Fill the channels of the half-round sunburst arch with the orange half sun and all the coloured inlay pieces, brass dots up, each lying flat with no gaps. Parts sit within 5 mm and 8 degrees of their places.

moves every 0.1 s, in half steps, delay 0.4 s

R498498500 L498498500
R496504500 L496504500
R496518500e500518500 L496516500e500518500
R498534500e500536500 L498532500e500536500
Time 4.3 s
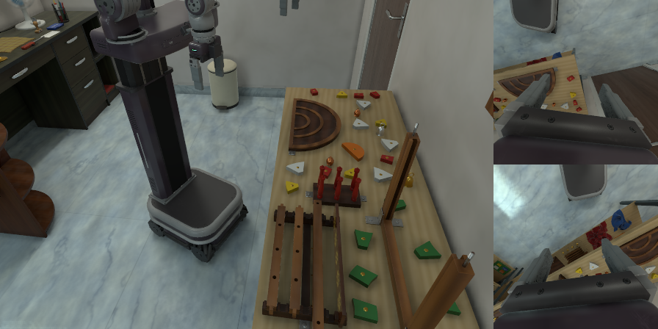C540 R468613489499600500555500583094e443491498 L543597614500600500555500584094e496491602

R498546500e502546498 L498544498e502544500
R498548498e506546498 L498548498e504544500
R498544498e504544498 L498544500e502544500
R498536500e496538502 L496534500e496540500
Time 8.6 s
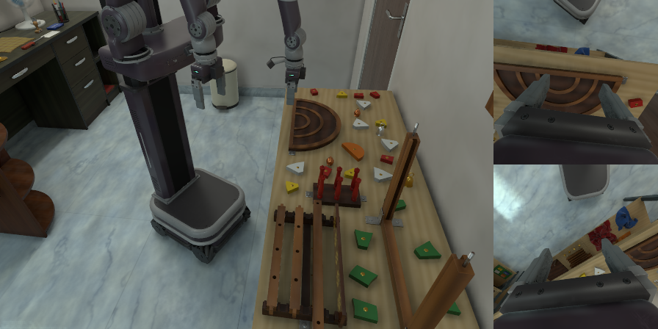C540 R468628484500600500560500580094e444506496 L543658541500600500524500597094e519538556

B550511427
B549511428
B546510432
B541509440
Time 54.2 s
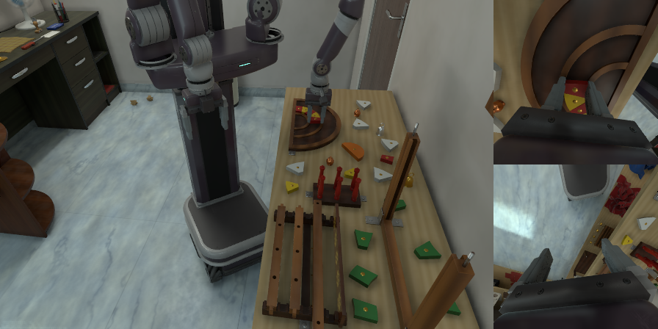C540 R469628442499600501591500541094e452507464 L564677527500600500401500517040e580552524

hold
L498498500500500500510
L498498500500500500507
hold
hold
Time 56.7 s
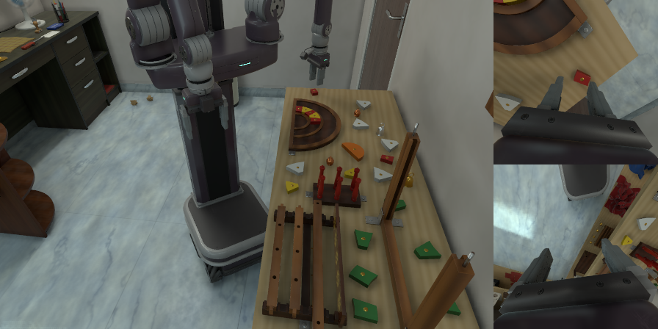C540 R469628443499600501591500541094e452507464 L574665592500600500461500592047e563540582

hold
hold
hold
L498498498
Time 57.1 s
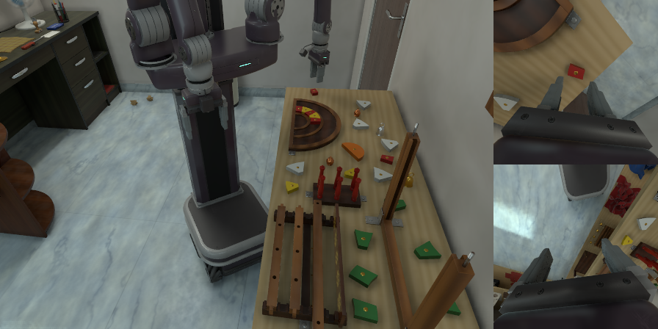C540 R469628443499600501591500541094e452507464 L574664594500600500465500594047e563540583

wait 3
L498516498500500498507
L498532498
L498544500500500500500
L498546500
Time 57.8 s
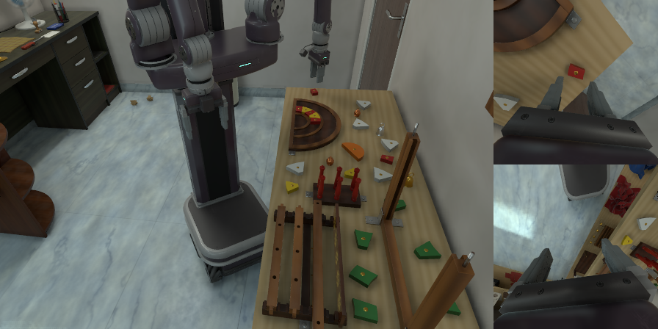C540 R469628443499600501591500541094e452507464 L574664594500600500465500594047e563540583

L498542500
L498534498
R498500498 L498524498
L498516498
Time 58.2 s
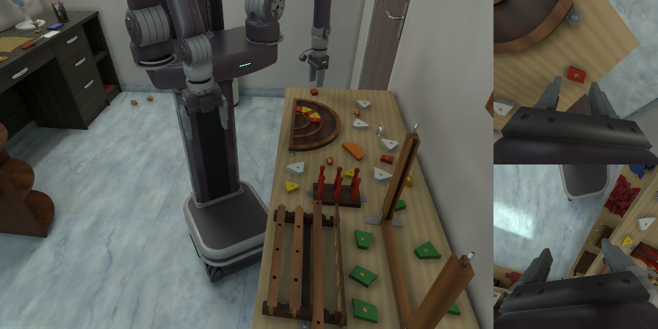C540 R469628443499600501591500541094e452507464 L574672594500600500465500594054e565549585

hold
L498500500
hold
hold
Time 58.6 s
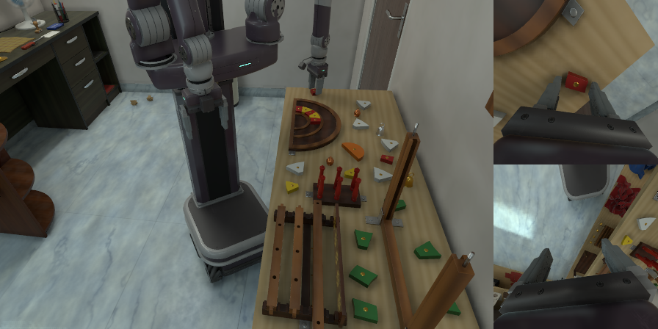C540 R469628443499600501591500541094e452507464 L574679594500600500465500594054e565555586

L498498498500500500482
hold
hold
hold
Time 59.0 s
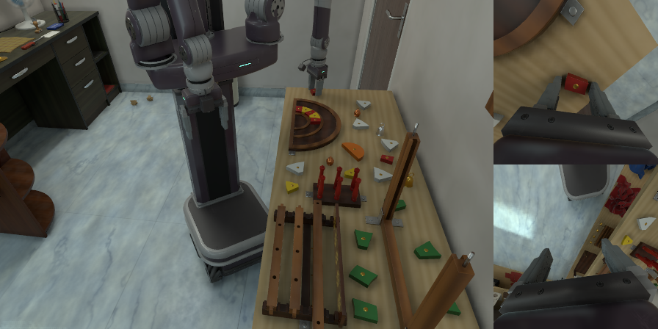C540 R469628443499600501591500541094e452507464 L574680594500600500465500594054e565555586

L500496500500500500495
L500484500
L498466498
L496446490500502500500
L492436478
L480444448500506500500
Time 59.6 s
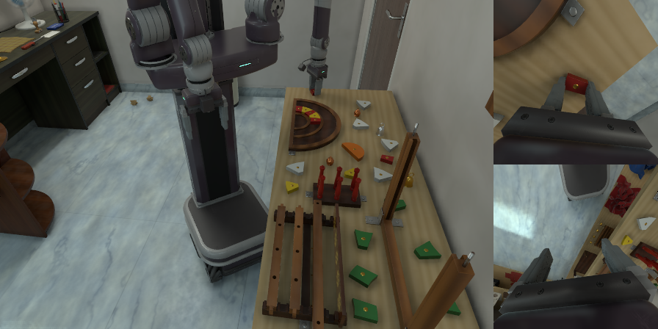C540 R469628443499600501591500541094e452507464 L574679594500600500465500594039e565554586

L471460418500510500500
L465478402500510500500
L463492398498510500500
L463498396498510500500
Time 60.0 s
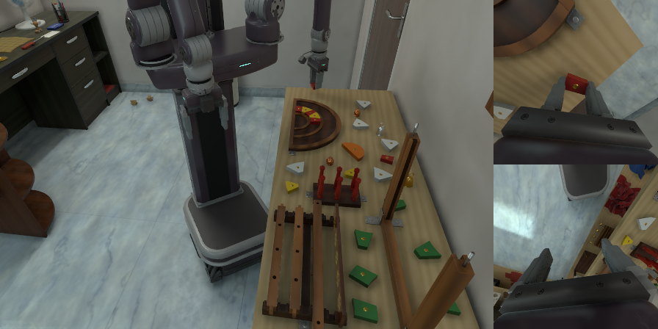C540 R469628443499600500591500541094e452507464 L574670592500600500466500594039e564545583

L463498396498510500500
L461498396498510500500
L461500394498510500500
L461500394498510500500
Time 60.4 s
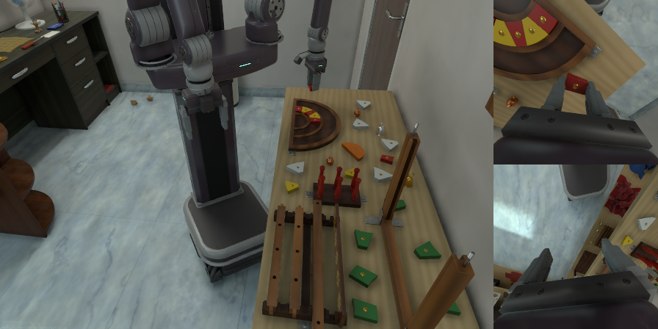C540 R469628442499600500591500541094e452507464 L566664570501600501473499596039e568538568

L463498396498510500500
L463498396498510500500
L461500398498510500500
L463502406496510500500
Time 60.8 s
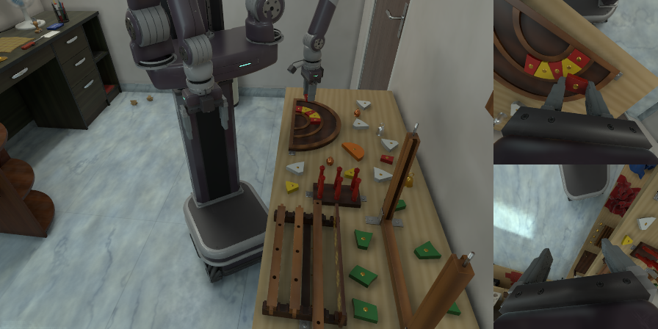C540 R469628442499600500591500541094e452507464 L559664550500600501479499598039e573540554

L465506416496508500500
L472516432498506500500
L480526452498506500500
L488528474
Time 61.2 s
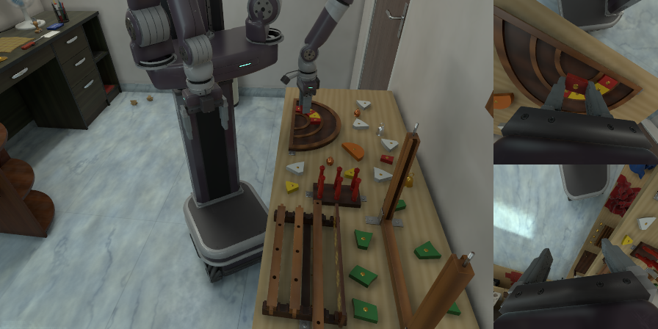C540 R469628442499600500591500541094e452507464 L552664527501600502487499599039e574542521

L496524492
L500514500
hold
hold
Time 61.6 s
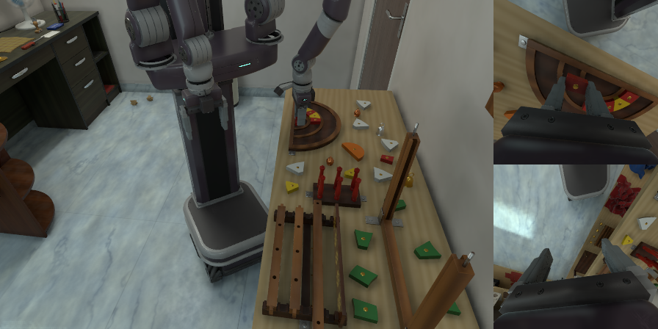C540 R469628442499600501591500541094e452507464 L545669511501600501492499600039e564548496

hold
hold
hold
hold
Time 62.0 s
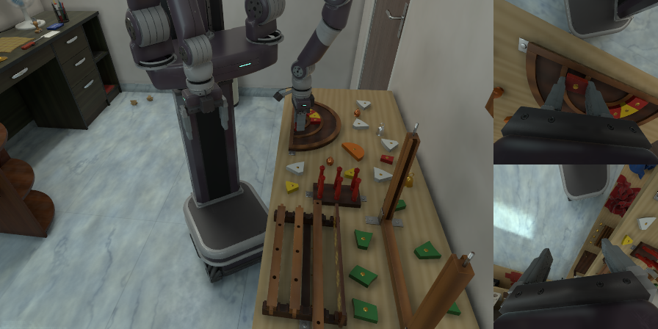C540 R469628442499600501591500541094e452507464 L546672511501600500492500600039e564550496

L498498504
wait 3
L500510498
L500520496498502502500
L498520498
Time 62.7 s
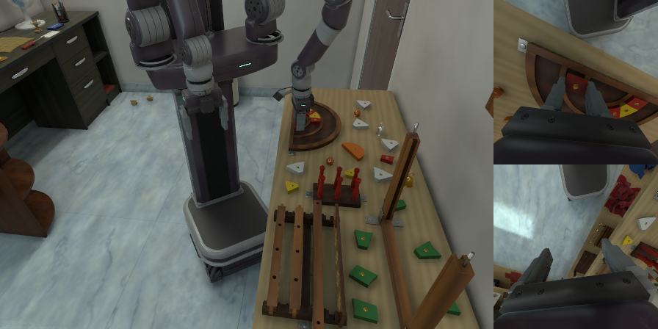C540 R469628442499600501591500541094e452507464 L546671511501600500492500600039e564550496

L498514500
L496510502500502498500
L496506502500504498500
L496506500
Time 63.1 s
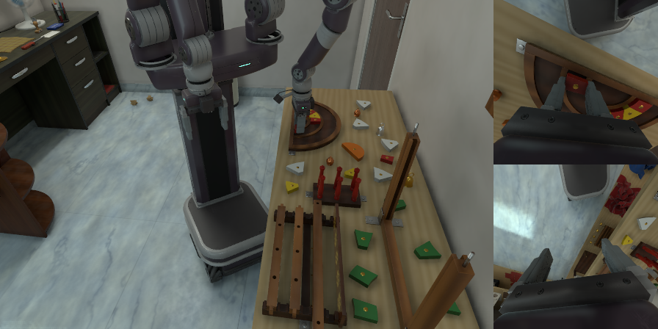C540 R469628442499600501591500541094e452507464 L546675510500600499493501600039e565553496

L498504500500502500500
hold
hold
L498500500500500500510
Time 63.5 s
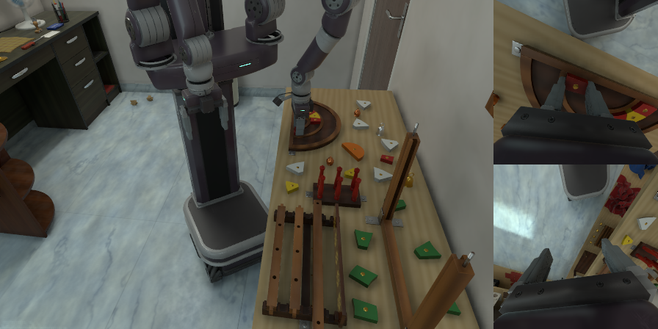C540 R469628442499600501591500541094e452507464 L545677510500600499495501600039e565555495

L498500500500500500507
hold
hold
L500490502
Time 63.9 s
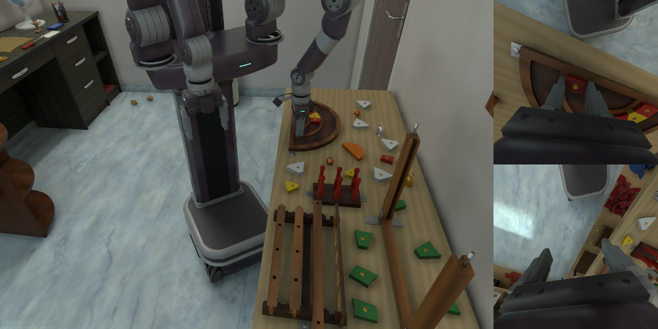C540 R469628442499600501591500541094e452507464 L545677510500600500496500600045e565556495

L500476502
L496460494500504500500
L494446480500514500500
L490448456500530500500
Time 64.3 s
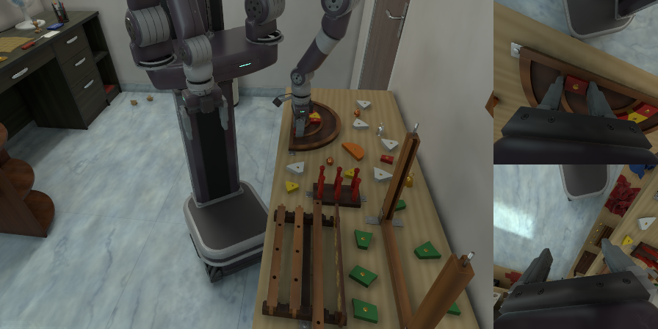C540 R469628442499600501591500541094e452507464 L545677510500600500496500600046e565556495

L485464426500548500500
L479480406500560500500
L477492398500562500500
L479498396500564502500
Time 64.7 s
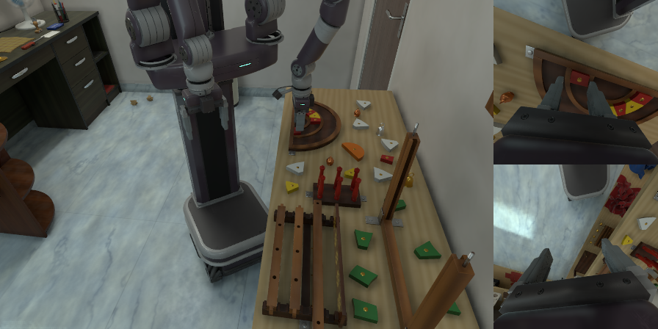C540 R469628442499600501591500541094e452507464 L545668507500600499503501600046e562547494

L479500398500564502500
L479500398500564500500
L479500398498564500500e458504460
Re500500500 L479500396498562502500e466508460
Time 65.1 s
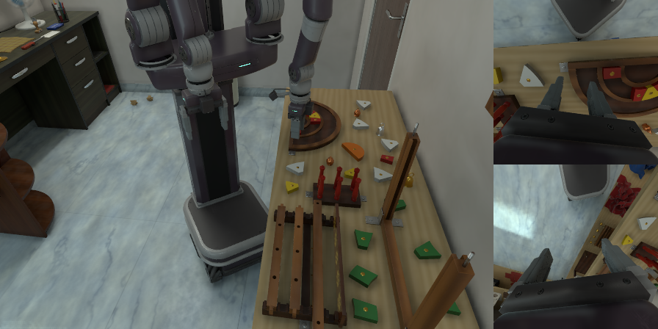C540 R469628442499600501591500541094e452507464 L540664484500600500550500586046e542538479

L481500396500562500500
L481500400500562500500
L479498404498558500500
L481500420498550502500
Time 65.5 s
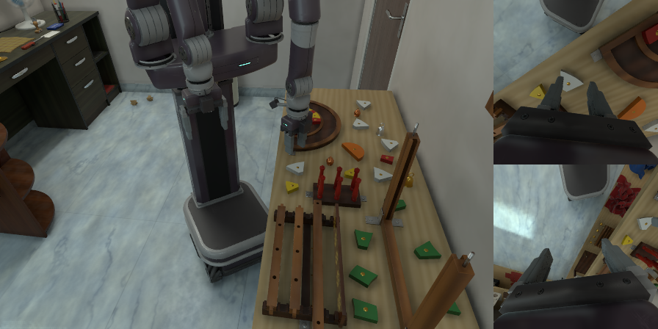C540 R469628442499600500591500541094e452506464 L535664461500600500584500554046e533539470

L486500442498536502500
L492498466498522500500
L498498486
hold
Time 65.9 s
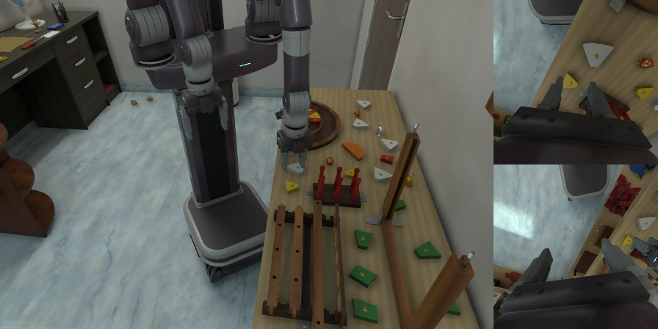C540 R469628442500600501591500541094e452507465 L531664440500600500599500513046e527543465

hold
hold
hold
hold
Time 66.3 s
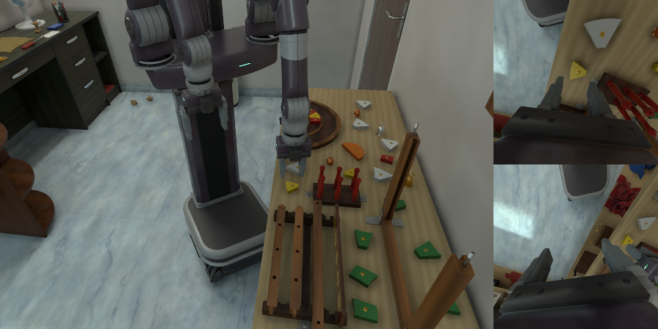C540 R469628442500600501591500541094e452507465 L530664436500600500600500503046e525544464

hold
L500498504
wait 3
L500516500500500500513
L502532500500502500500
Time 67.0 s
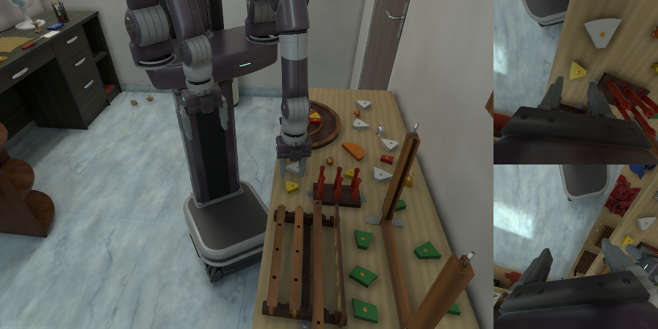C540 R469628442500600501591500541094e452507464 L530664436500600500600500503046e526544464

L502542500
L502546500
L500542500
L500534500
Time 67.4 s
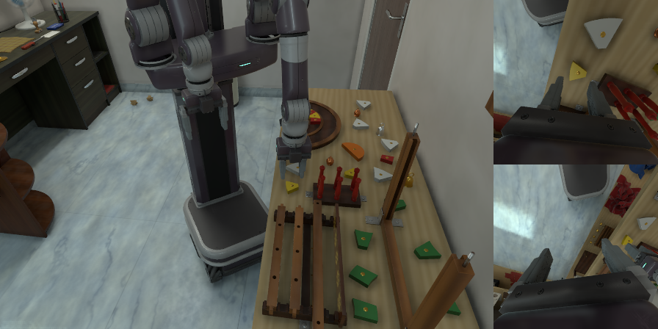C540 R469628442500600501591500541094e452507464 L530667436500600500600500503059e526546463

L500524502
L500514502
L500506502
hold
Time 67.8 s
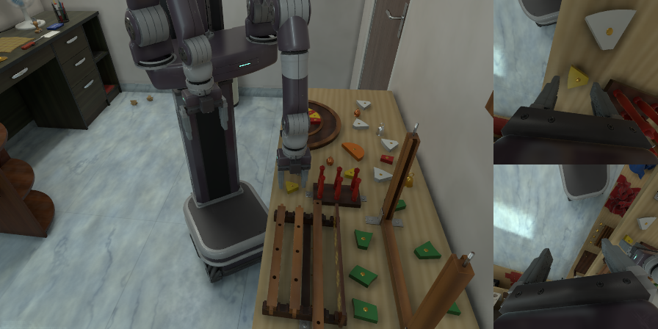C540 R469628442500600501591500541094e452507464 L531677435500600500600500503059e526555461

hold
hold
L498498500500500500475
hold
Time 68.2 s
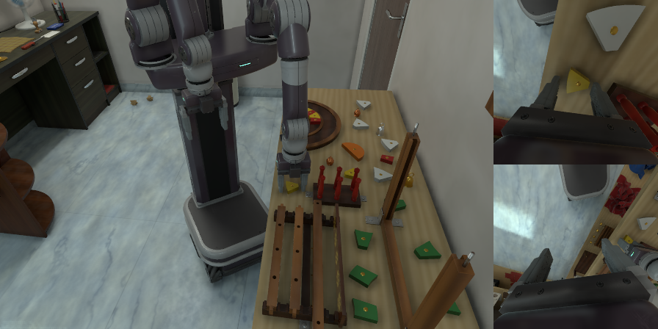C540 R469628442500600501591500541094e452507464 L531680435500600500600500503059e526558460

L500498502
hold
L500492502500500500495
L500478502
L500460506500498500500
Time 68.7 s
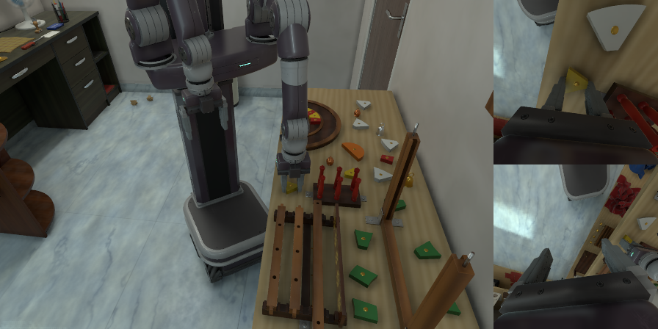C540 R469628442500600501591500541094e452507464 L531680435500600500600500503038e526558460

L502442512500492500500
L510438532500474500500
L520448562500452500500
L525468584502438500500
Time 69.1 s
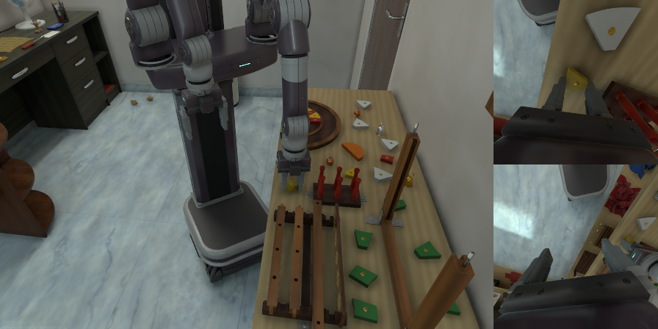C540 R469628442499600501591500541094e452507464 L531677435500600500600500503038e526557461

L527486594502434500500
L527496596500434500500
Re500500502 L527498598500434500500e544488520
L527498598502434500500e550492520
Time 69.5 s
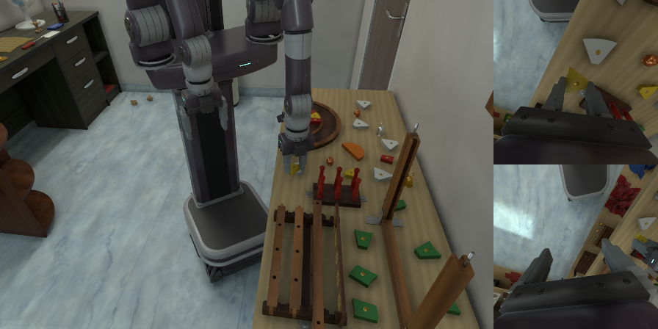C540 R468628442500600501591500541094e452507464 L534665447500600499594500534038e530541467

Re502500500 L527498598500434500500e556498526
L527500598500434500500
L527500598502434500500
L527498598502434500500
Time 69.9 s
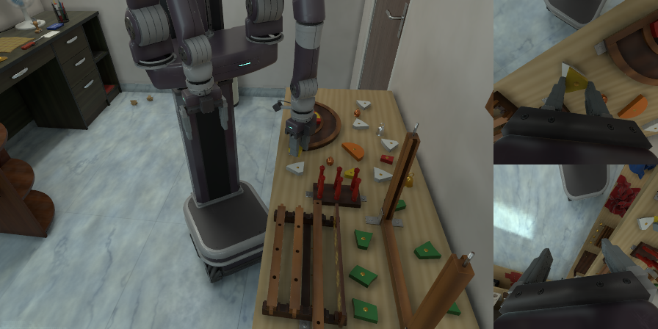C540 R469628442500600501591500541094e452507465 L540664466500600499570500571038e536539471

L527498598500434498500
L527500594502436498500
L525504586502440498500
L519512572502448498500
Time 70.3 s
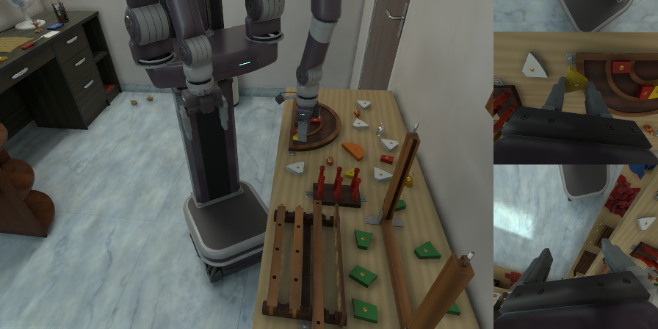C540 R469628442500600501591500541094e452507464 L547664490499600499521501598038e554539482

L514524554502456498500
L508528534502470500500
L504526516500486500500
L500518504
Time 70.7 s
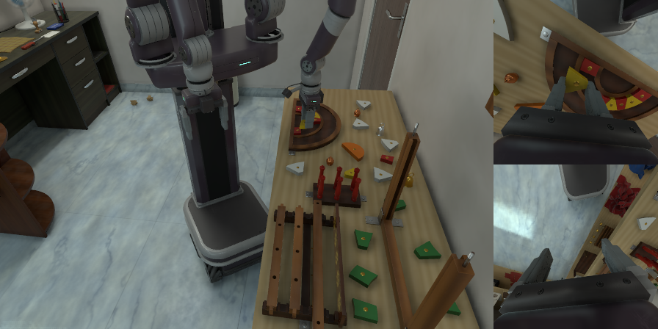C540 R469628442500600501591500541094e452507464 L552665507500600499481501598038e566541494

L498508500
hold
hold
hold
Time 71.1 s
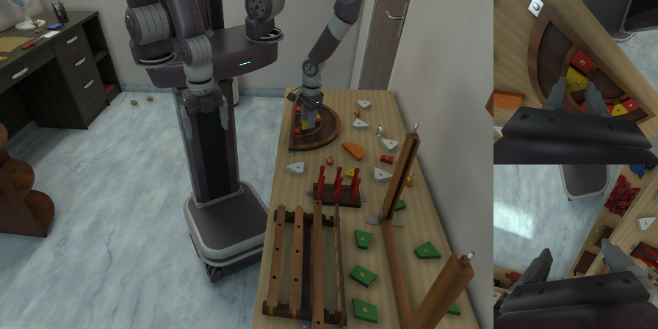C540 R469628442499600501591500541094e452507464 L554671513500600500463500593038e573549502

hold
L498498500
hold
L498498500500498500500
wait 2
L498508502
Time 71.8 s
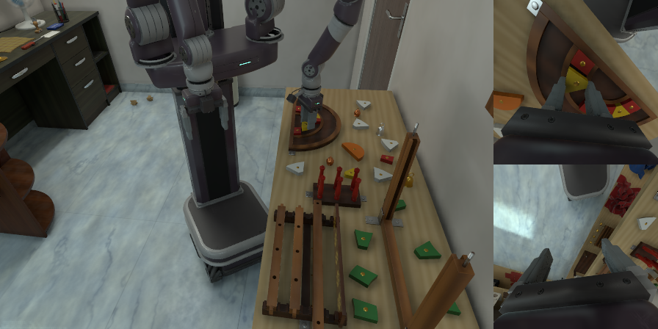C540 R469628442499600501591500541094e452507464 L554672513500600500463500593038e573549502

L498518502500500498500
L498518502
L498514502
L496510500500502500500
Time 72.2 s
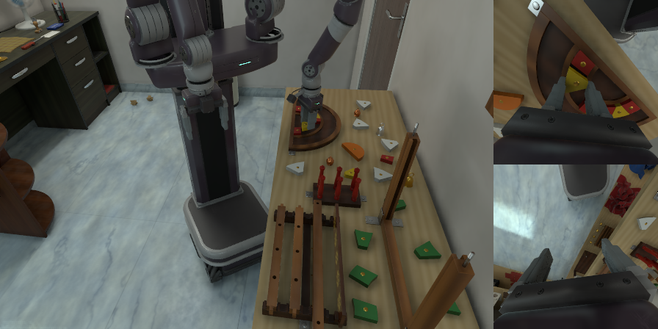C540 R469628442499600501591500541094e452507464 L554672512500600500462500593038e573549502

L496508500500504500500
L496506500500504500500
hold
L498500502
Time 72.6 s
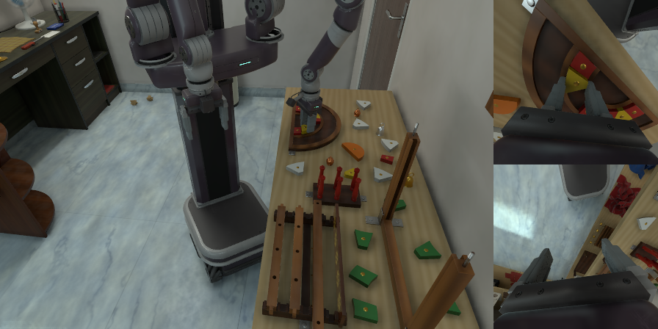C540 R469628442499600501591500541094e452507464 L554676513501600500463500593038e574554501

hold
hold
L498500500500500500510
L498500500500500500507
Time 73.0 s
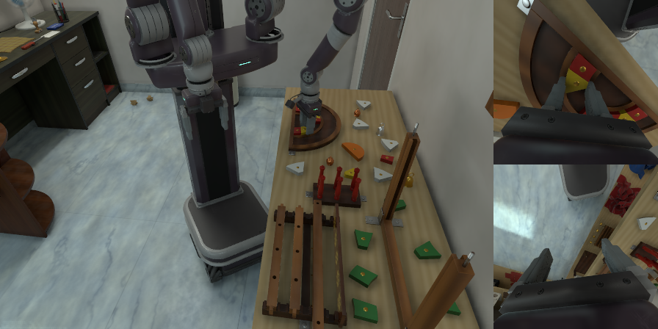C540 R469628442499600501591500541094e452507464 L553677512500600500465500594038e574555501

hold
hold
L498496502
L498486502
L500472500500502500500
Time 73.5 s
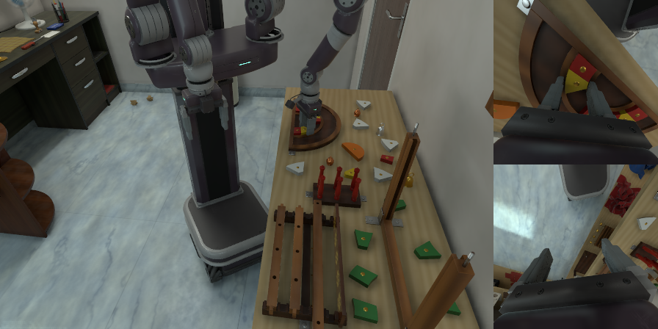C540 R469628442499600501591500541094e452507464 L553677512500600500465500594045e574555501

L502454492500510500500
L506444478500522500500
L514452450500546500500
L523470424500566500500
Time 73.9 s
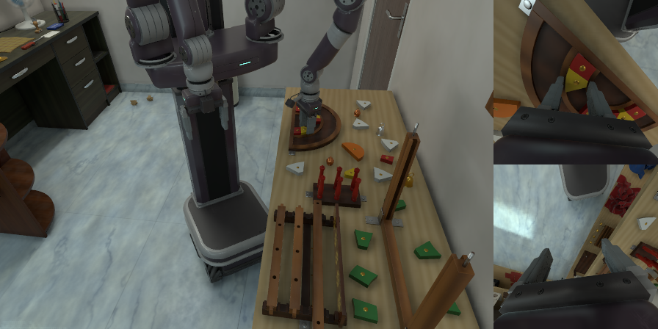C540 R469628442499600501591500541094e452507464 L553675512500600500465500594045e573554501

L527486412500576500500
L531494408500578500500
L533498410498576500500
L535500412498576502500
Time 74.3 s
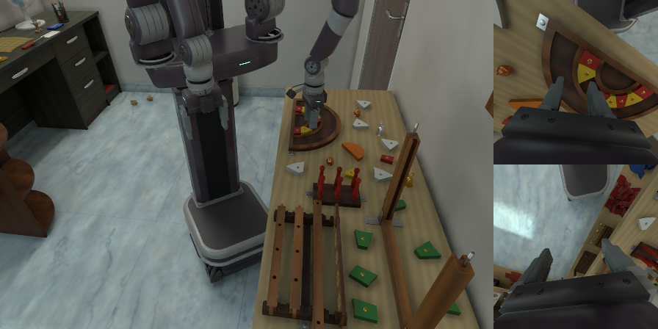C540 R469628442499600501591500541094e452507464 L556665505501600500490500599045e568542497

L539500412500576500500e486508472
Re500500498 L541498412500576500500e484514478
L539498414498576500500
L539498414498574500500
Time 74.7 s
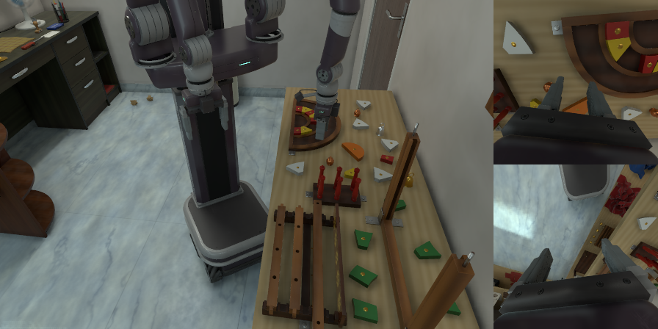C540 R469628442499600501591500541094e452507465 L564664482500600500553500585045e561538485

L541500420498572500500
L539500426498568500500
L530498442498552500500
L522498460500536498500
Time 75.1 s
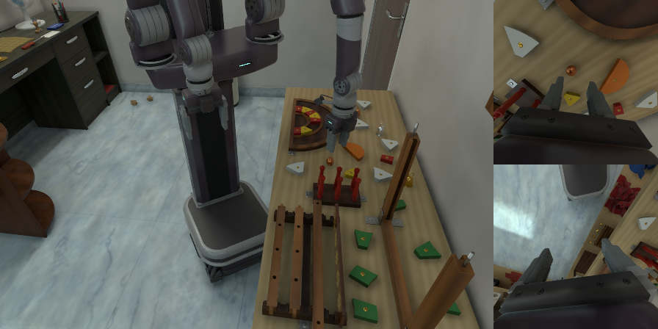C540 R469628442499600501591500541094e452507464 L573664462500600500591500542045e558542480

L510498480500518498500
hold
L498498502498500500500
hold
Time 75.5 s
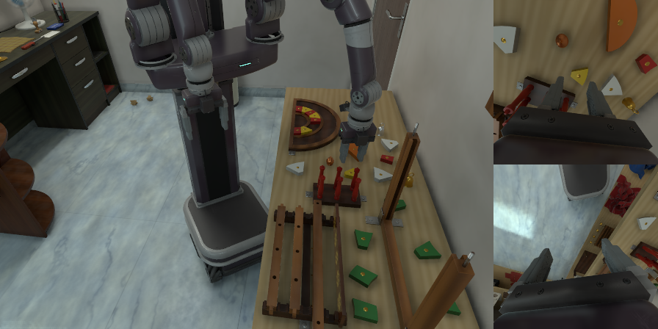C540 R469628442499600501591500541094e452507465 L580664450499600500600501505045e559547477

hold
L500514502500500500507
L500532500
L500542500
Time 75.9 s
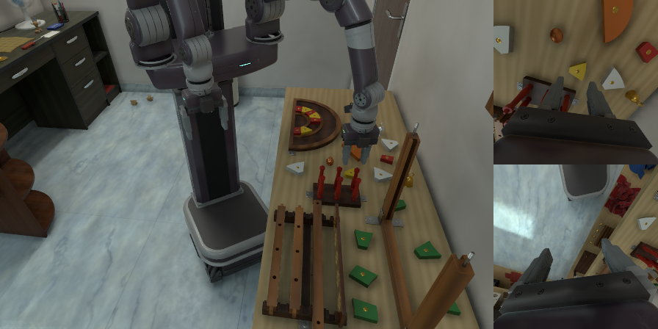C540 R469628442499600501591500541094e452507465 L580664448500600500600500500045e559548476

L500546500
L500542502
L500532502
L498522502
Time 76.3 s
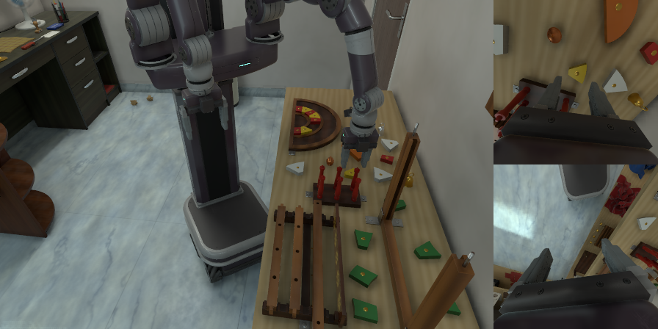C540 R469628442499600501591500541094e452507464 L581669448499600500600501500052e560551476

L498516502
hold
L498500500
hold
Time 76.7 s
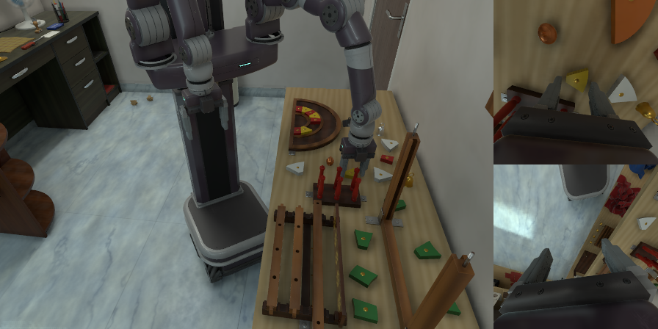C540 R469628442499600501591500541094e452507465 L581679448499600500600501500052e561561475

hold
L500498502500500498482
hold
hold
hold
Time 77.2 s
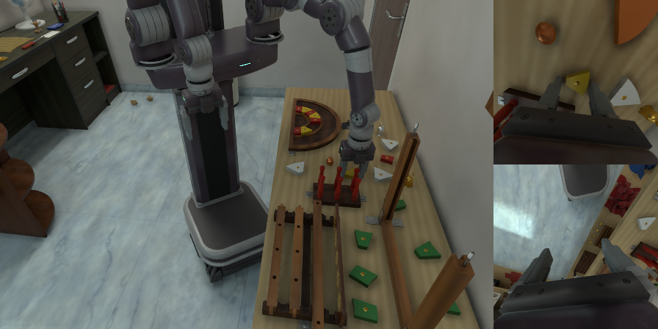C540 R469628442499600501591500541094e452507465 L581680448500600500600500500052e561562474

L498496500
L498482500500500500495
L498466502
L496448510500502500500
L492438522500506500500
